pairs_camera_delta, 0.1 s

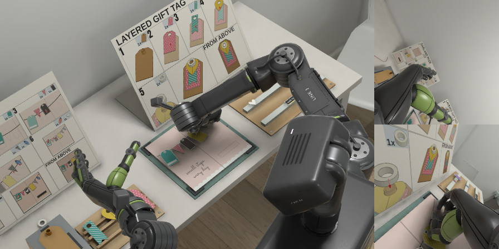R 42 -2 1825, 5 53 85, 49 -75 44, 13, tips 18 27 106, 18 66 108, 6 44 68, -10 41 60, -21 40 54. L -154 52 1197, 3 -79 61, 95 -17 -28, 96, tips 15 12 123, 21 -106 124, 4 -106 125, -13 -107 122, -28 -104 102. Base. Camera 1389, -5 -65 -76

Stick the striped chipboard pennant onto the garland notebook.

R: position x=+1 y=-2 z=+0 rotation rx=+4.3 ry=+1.6 rz=-1.9 grip=+1 thumb thumb_x=+0 thumb_y=+0 thumb_z=+1 index index_x=+0 index_y=+0 index_z=+0 middle middle_x=+0 middle_y=+0 middle_z=+0 ring ring_x=+0 ring_y=+0 ring_z=+0 little little_x=+0 little_y=+0 little_z=+0 | L: position x=+0 y=+0 z=+0 rotation rx=+0.0 ry=+0.0 rz=+0.1
